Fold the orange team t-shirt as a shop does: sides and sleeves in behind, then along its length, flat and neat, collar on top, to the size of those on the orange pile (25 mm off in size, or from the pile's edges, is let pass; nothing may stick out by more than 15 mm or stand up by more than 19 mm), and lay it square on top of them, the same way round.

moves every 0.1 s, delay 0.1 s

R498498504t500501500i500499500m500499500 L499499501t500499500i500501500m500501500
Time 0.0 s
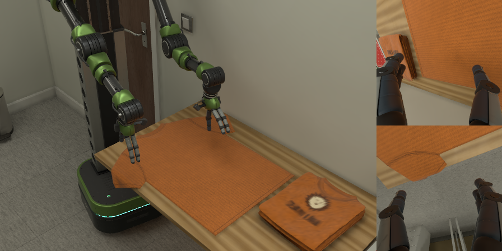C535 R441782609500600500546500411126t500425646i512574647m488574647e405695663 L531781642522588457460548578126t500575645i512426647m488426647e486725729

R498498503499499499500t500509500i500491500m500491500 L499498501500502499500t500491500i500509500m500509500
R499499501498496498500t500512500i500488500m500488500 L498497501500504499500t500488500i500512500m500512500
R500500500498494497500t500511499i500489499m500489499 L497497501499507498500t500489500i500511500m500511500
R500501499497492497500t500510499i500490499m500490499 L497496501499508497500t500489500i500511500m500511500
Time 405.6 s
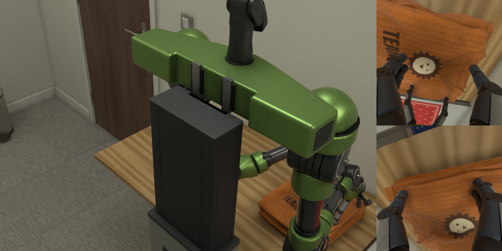C535 R648811549499600501416500446125t500428646i512571647m488571646e583760469 L621796581497600497566504575120t500569646i512433646m488432647e529756548

Rm500499501 L477474504502496499500
L474478505501497499500
L473481505501497499500
Rt500500499 L473484505501497499500
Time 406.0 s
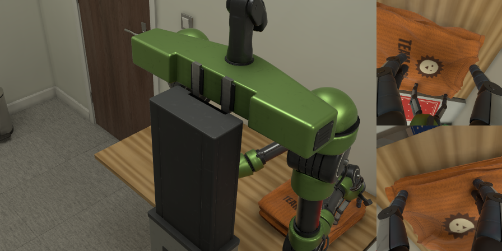C535 R648811549500600501416500446125t500428646i512570646m488571647e583760469 L614788583499600499563501577120t500569645i512432646m488432647e525758547

L475487504
Ri500499501 L478490504501498500500
L484494502
hold
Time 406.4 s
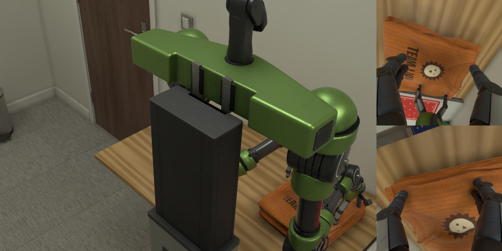C535 R648811549499600501416500446125t500428645i512571646m488571647e583760469 L606784585500600500561500579120t500569645i512432646m488432647e519759546

hold
hold
hold
L499501505500501500500
Rm500498500 L498504510500503500500
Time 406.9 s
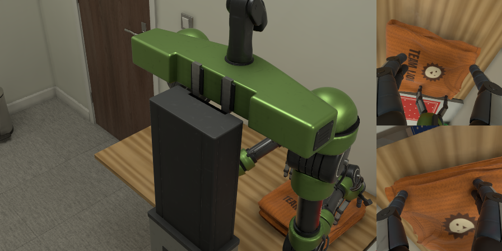C535 R648811549499600501416500446125t500428645i512571647m488571647e583760469 L605784585500600500561500579120t500569645i512432646m488432647e518759546

L497507517500505500500
L496509521500506500500
Rm500499500 L495510523500507499500
Ri500499500 L495511524500507499500
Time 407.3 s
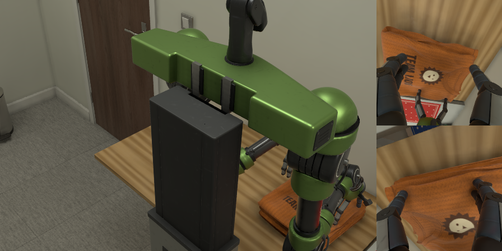C535 R648811549499600501416500446125t500428645i512570647m488570646e583760469 L604786590499600500565500576120t500569645i512432646m488432647e518759546

L495510522500507500500
Rt500500501 L496508518501506500500
L498505512
Rm500499501 L498503506
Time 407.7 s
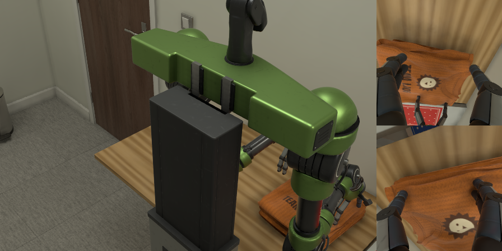C535 R648811549499600501416500446125t500428646i512570647m488570646e583760469 L603789597500600500571500571120t500569645i512432646m488432647e517759548

hold
hold
hold
R500495499
R500490499t500501499
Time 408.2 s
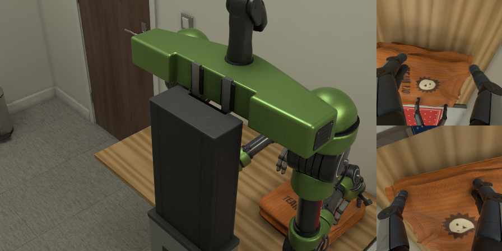C535 R648811549500600501416500446125t500428646i512570646m488571647e583760469 L603790598500600501571500570120t500569645i512432646m488432647e517759548

R500483499
R499478499
R499474499t500499500i500501500m500501500
R499471499
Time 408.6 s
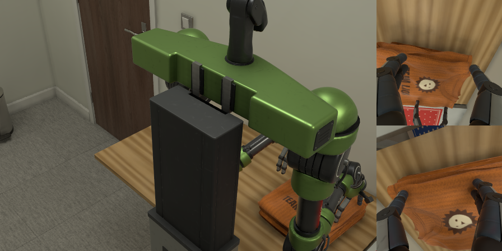C535 R648808549500600501416500446123t500429645i512570647m488570647e583760469 L603790598500600501571500570120t500569645i512432646m488432647e517760548

R498470498
R498469496
R497469494
R497469492
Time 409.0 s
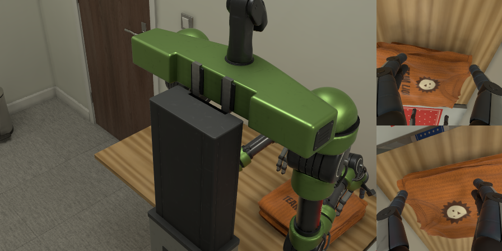C535 R647797549500600501416500446126t500428645i512571647m488571647e584760470 L603790598500600501571500570120t500569645i512432646m488432647e517759548

R496471491
R496474491
R496478491
R496481491
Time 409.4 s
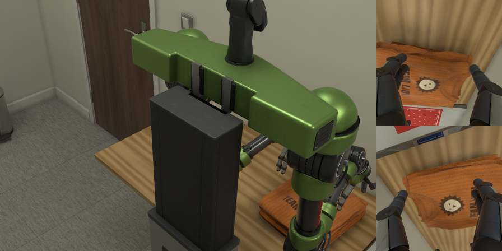C535 R646788546500600501416500446126t500428645i512571647m488571647e584760470 L603790598500600501571500570120t500569645i512432646m488432647e517759548

hold
R498493496
hold
hold
